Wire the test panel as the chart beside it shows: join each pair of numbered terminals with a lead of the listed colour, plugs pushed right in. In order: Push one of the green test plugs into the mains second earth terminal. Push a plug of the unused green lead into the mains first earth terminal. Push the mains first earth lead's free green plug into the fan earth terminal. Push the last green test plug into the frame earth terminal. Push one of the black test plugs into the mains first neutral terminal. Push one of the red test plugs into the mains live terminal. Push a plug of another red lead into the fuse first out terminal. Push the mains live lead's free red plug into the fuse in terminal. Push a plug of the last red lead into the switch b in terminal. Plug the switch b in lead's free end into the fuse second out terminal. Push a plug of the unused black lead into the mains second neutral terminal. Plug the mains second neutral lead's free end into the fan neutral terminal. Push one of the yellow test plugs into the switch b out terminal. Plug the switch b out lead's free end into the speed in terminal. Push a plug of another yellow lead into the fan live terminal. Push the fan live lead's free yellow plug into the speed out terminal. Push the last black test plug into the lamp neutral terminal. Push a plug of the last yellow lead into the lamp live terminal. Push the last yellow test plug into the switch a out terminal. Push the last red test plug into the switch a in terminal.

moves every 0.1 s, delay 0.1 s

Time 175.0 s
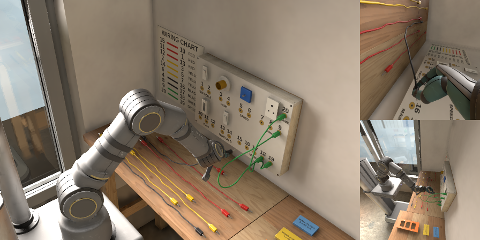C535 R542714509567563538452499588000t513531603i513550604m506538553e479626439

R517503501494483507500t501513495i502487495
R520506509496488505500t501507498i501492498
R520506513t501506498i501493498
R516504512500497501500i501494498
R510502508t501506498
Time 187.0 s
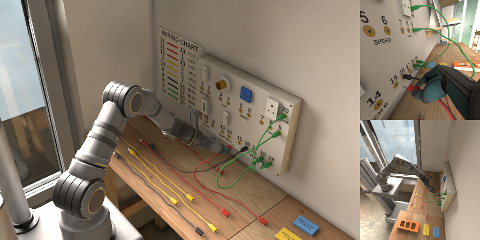C535 R544716518561562549563500422001t514529604i514550605m505537553e465635468

R506500503t501508497i501493497
hold
hold
Rt500507498
hold
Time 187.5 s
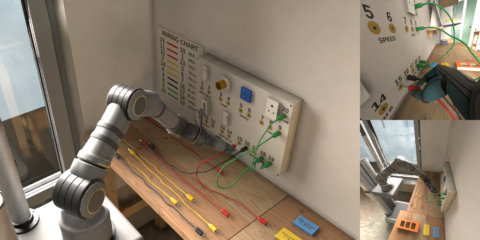C535 R547717520562562549562500422001t515530604i514550604m505537553e467637469

R501500501
R502500501
R503499502
R504499502
R504499502
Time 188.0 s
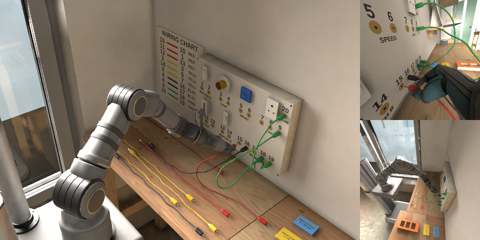C535 R547717520562561549562500422002t514529604i514550604m505537553e467638469

R504500502
R504499502
R504500502
hold
hold
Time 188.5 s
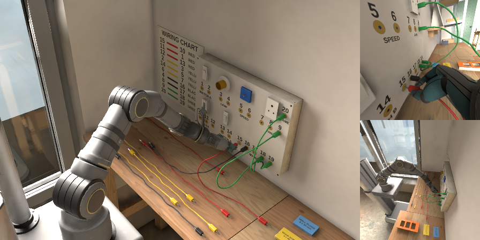C535 R549717522562561549562500422002t514529604i514550604m505537553e468639470

R501499500
hold
hold
R502500501t502511496i501490497
R503500502t502512496
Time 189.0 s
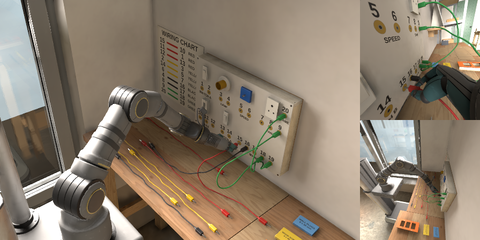C535 R549717522562561549562500422002t514529604i514550604m505537553e468639470

R505501503501500500500t503513495i502488496
R506501505t503515494i503485494
R507500506t503518493i503482492
R507500506t502520491i503479490
R507500506t503522490i504477489
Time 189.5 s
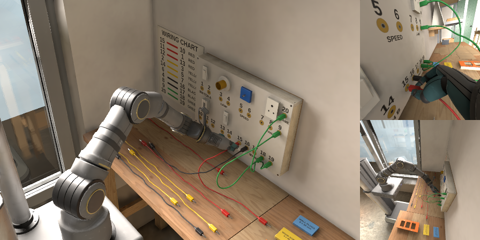C535 R550717523562561549562500422000t514531604i514550605m505537553e469641470

R508500507t505525488i505475487
R508500508
R508501508
R506500506500499499500
Rt504525488
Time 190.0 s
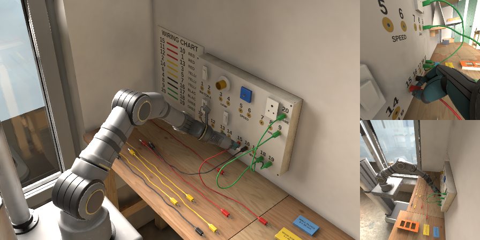C535 R552717525562561549562500421000t512531603i513549604m505537553e470643471

hold
hold
R503500501t502513495i502487495
R501500498500500500500t501500500i500499500
R501500498t501499500i500501500
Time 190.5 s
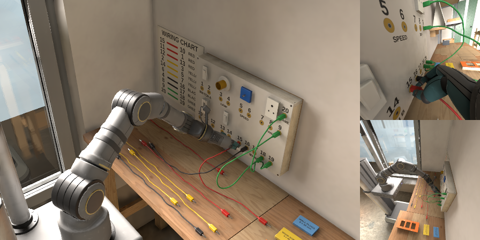C535 R552717525562561549562500422000t511531603i513550604m505537553e470643471

Rt500499500i500501500
R501500499t500499500i500502500
R500499499t500499500i500502500
R497493496i500502500
R492487493498499500500i500500499
